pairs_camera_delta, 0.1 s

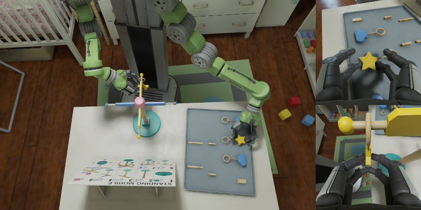R -93 -85 1166, 72 28 63, 0 91 -41, 6, tips 19 -11 146, 18 11 146, -18 5 144, -18 -5 144. L 413 169 1170, -23 92 32, -93 -31 20, 66, tips 19 43 147, 18 -39 147, -18 -22 146, -18 29 147. Base. Camera 1201, -7 -40 -91

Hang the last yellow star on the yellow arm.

R: position x=+0 y=+0 z=+0 grip=-6 thumb thumb_x=+0 thumb_y=+16 thumb_z=-8 index index_x=-1 index_y=-25 index_z=-13 middle middle_x=+0 middle_y=-17 middle_z=-9 ring ring_x=+0 ring_y=+17 ring_z=-9 | L: position x=+0 y=+0 z=+0 grip=+17 thumb thumb_x=+0 thumb_y=+7 thumb_z=+0 index index_x=+0 index_y=-10 index_z=+0 middle middle_x=+0 middle_y=+12 middle_z=-2 ring ring_x=+0 ring_y=-12 ring_z=-2 | base forward=+0 left=+0 turn_left=+0.0
